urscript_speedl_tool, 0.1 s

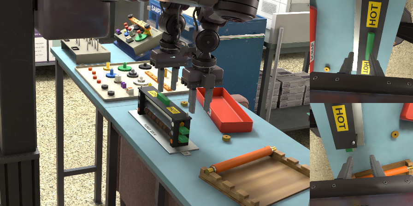R 164 567 1385, 0 100 0, 91 -1 41, 38. L 73 565 1541, 0 100 0, -91 0 -41, 34. Base. Camera 706, 2 37 93, 100 -6 0

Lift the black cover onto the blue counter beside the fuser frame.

speedl(in_tool([-0.025, -0.107, 0.004, 0.00, 0.00, 0.00]), a=5) # right
rq_move(167) # right
speedl(in_tool([0.057, 0.056, 0.067, 0.00, 0.00, 0.00]), a=5) # left
rq_move(176) # left
set_base([0.000, 0.000, 0.00])
